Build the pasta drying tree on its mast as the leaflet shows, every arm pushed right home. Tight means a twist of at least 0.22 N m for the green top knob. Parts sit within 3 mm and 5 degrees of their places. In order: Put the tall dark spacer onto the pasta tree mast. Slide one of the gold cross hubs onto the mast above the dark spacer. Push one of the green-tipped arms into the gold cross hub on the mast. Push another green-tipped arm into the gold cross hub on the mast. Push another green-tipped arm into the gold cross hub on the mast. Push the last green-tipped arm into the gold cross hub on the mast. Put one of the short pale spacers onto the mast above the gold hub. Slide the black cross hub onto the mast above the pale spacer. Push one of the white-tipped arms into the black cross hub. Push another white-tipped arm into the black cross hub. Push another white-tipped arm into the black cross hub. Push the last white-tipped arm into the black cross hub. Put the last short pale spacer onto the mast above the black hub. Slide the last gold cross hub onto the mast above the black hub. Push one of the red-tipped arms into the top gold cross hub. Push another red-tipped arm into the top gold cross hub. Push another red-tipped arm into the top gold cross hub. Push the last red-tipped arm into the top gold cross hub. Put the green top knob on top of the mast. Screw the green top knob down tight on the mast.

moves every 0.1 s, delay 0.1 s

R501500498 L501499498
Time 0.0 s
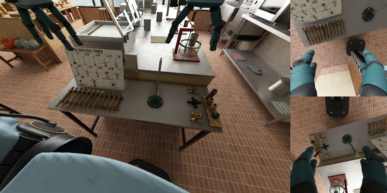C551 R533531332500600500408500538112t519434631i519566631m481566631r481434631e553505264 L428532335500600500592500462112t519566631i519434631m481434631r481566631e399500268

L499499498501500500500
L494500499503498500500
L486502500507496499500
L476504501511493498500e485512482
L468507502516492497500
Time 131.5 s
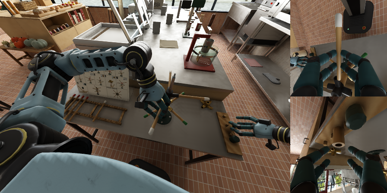C551 R620624304468572562411500454044t518470631i519530631m481531631r481470631e621552202 L512584298535590474416542534005t519511630i519489631m481490631r481511630e419548322

L513501487499489498500e503418484
L513502490499487498500t500481491e509402472
L512503498499485498500e514412466
L509505506500488498500e513446476
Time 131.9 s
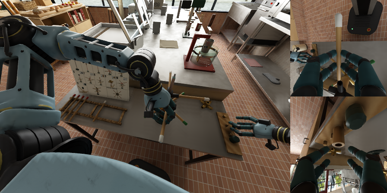C551 R620625304468572562411500454044t518470631i519530631m481531631r481470631e621552202 L518585294540589478413544521005t519511630i519490631m481490631r481511630e422520315

L506507511e510477489
L502506509500497499500
hold
hold
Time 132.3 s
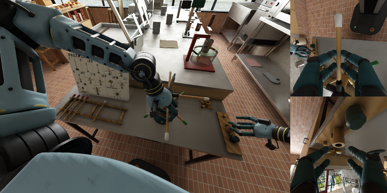C551 R620624304468572562411500454044t518470631i519530631m481531631r481470631e621552202 L520587297542589480412545515005t519511630i519490631m481490631r481511630e424514312

hold
hold
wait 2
L498500500
hold
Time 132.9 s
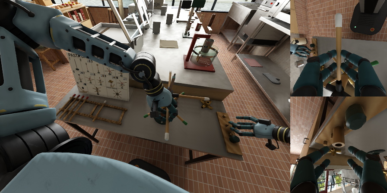C551 R620624304468572562411500454044t518470631i519530631m481531631r481470631e621552202 L520587297542589481412545515005t519511630i519490631m481490631r481511630e424514312

hold
L498499499
L498500501
L499500503500501500500
L499500505
L500500506
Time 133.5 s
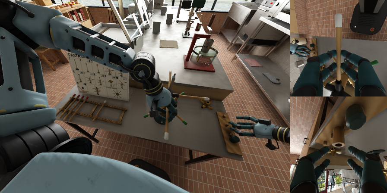C551 R620624304468572562411500454044t518470631i519530631m481531631r481470631e621552202 L520587298542589480412545515005t519511630i519490631m481490631r481511630e424514313

L500500507
L500500506
L500500506
L500500506
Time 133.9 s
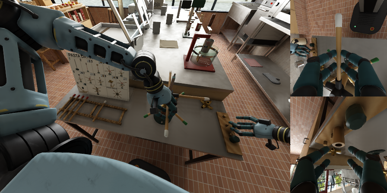C551 R620624304468572562411500454044t518470631i519530631m481531631r481470631e621552202 L520587300542589480412545516005t519511630i519490631m481490631r481511630e424515313

L500501506
L500501506
L500501506
L500500506
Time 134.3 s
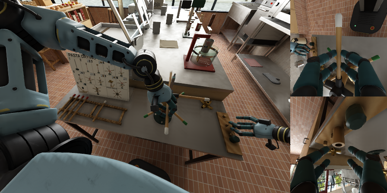C551 R620624304468572562411500454044t518470631i519530631m481531631r481470631e621552202 L521588303542589480412545516005t519511630i519490631m481490631r481511630e424516314

L500500506
L500500506
L500501506
L500501506
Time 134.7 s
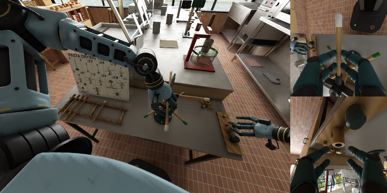C551 R620624304468572562411500454044t518470631i519530631m481531631r481470631e621552202 L521588305542589480412545516005t519511630i519490631m481490631r481511630e425517315

L500501506
L500500506
L500500507
L500500507
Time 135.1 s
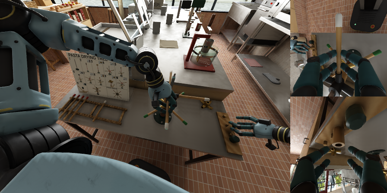C551 R620624304468572562411500454044t518470631i519530631m481531631r481470631e621552202 L522588307542589480412545516005t519511630i519490631m481490631r481511630e425517315

L499500500
hold
hold
hold
